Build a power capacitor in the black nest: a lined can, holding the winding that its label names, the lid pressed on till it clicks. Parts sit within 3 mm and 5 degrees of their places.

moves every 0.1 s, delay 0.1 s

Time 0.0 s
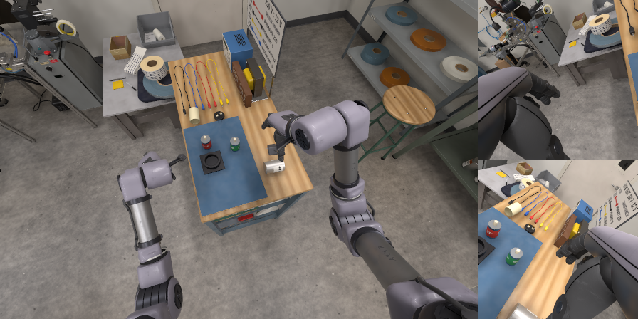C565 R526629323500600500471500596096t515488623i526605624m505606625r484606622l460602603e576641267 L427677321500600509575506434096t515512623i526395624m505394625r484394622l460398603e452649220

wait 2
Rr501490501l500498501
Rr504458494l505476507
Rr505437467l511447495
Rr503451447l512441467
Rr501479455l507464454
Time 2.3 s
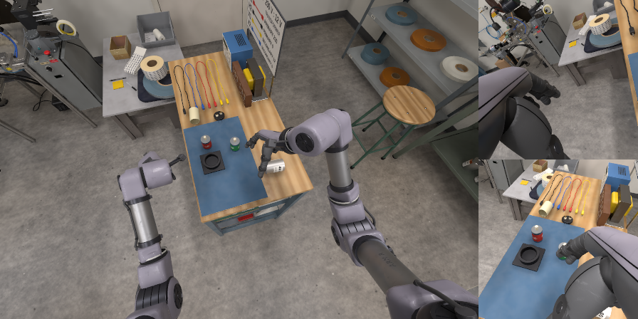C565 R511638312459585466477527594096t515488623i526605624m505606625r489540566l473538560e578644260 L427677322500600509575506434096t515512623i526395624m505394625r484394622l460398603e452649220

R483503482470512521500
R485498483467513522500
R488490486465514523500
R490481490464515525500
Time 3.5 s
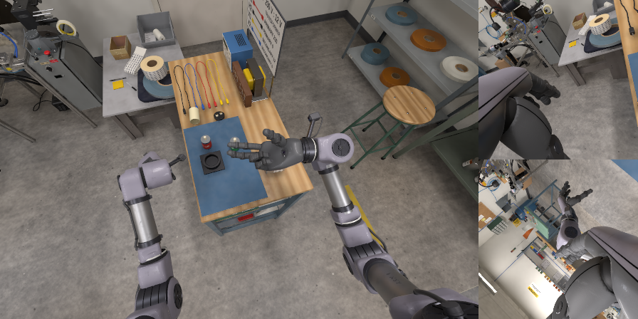C565 R507596306428431490431572501096t515488623i526605624m505606625r489540566l473538560e585649244 L427677321500600509575506434096t515512623i526395624m505394625r484394622l460398603e452649220

R544469529451495534500
R546480533449491534500
R544492535450487534500
R543503536449484536500
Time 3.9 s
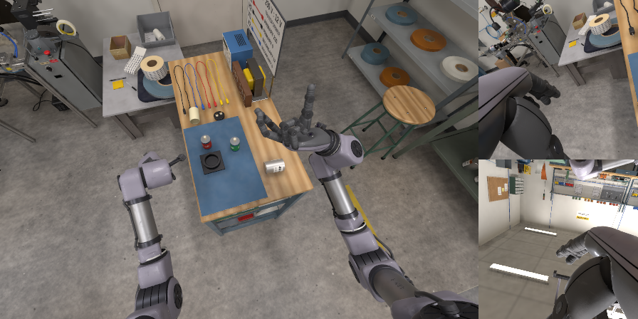C565 R527582321465419546410516459096t515488623i526606624m505606625r489540566l473538560e589649239 L427677321500600509575506434096t515512623i526395624m505394625r484394622l460398603e452649220

R538514534450483536500
R533524532449480537500
R526532529451478539500
R519538525453478539500
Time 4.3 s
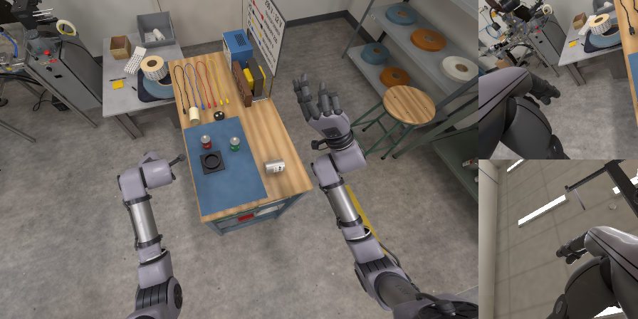C565 R545589339478460589437436456096t515488623i526606624m505606625r489540566l473538560e592649234 L427677321500600509575506434096t515512623i526395624m505394625r484394622l460398603e452649220

R511541520455478537500
R504542514458480535500
R499541511461482532500
R493539508466483526500
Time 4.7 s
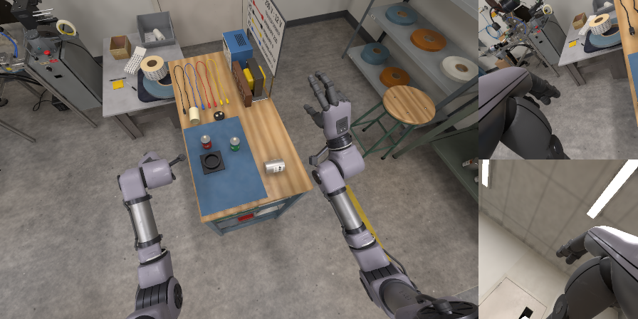C565 R550609348455507589494400505096t515488623i526606624m505606625r489540566l473538560e594649229 L427677322500600509575506434096t515512623i526395624m505394625r484394622l460398603e452649220

R489536506471485521500
R487536504472486517500
R485535501473486513500
R483539498473485509500
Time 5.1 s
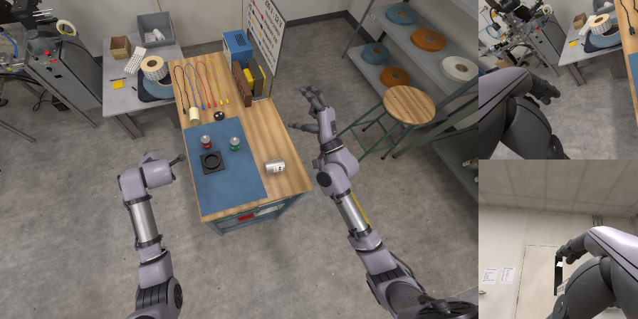C565 R545626350430525567520417552096t515488623i526606624m505606625r489540566l473538560e597648229 L427677321500600509575506434096t515512623i526395624m505394625r484394622l460398603e452649220

R483542496472484504500
R488542494474485499500
R494540493477487495500
R498537492479489493500
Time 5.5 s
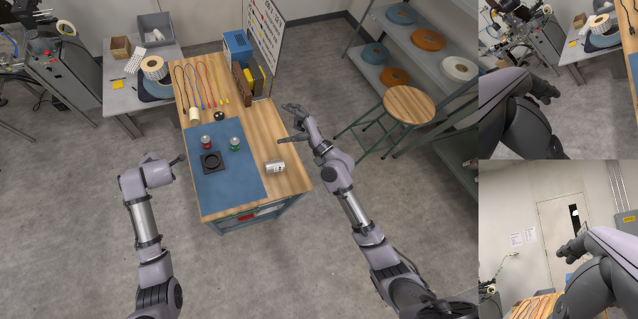C565 R537644347416540536510446584096t515488623i526606624m505606625r489540566l473538560e600646232 L427677322500600509575506434096t515512623i526395624m505394625r484394622l460398603e452649220

R501533492481490493500
R503530491483491493500
R505525491485493494500
R506522491487494494500
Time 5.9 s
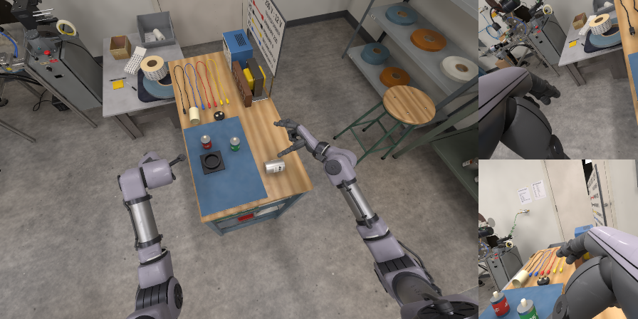C565 R537660342417554509492473596096t515488623i526606624m505606625r489540566l473538560e602645236 L427677322500600509575506434096t515512623i526395624m505394625r484394622l460398603e452649220

R506518491488494495500
R505514492490495496500
R504511493492496497500
R503509494493497497500
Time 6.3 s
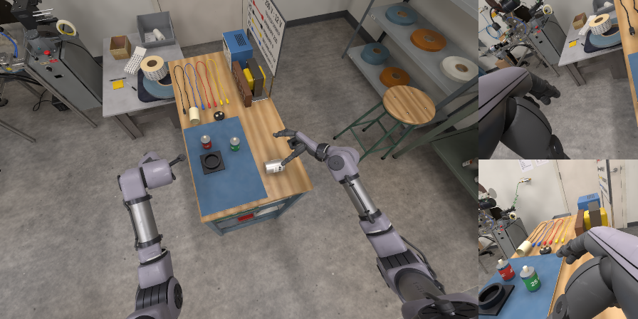C565 R540668337421560491483491598096t515488623i526606624m505606625r489540566l473538560e603643238 L427677322500600509575506434096t515512623i526395624m505394625r484394622l460398603e452649220

R503507495495497498500
R502504497497498499500
hold
R501501500
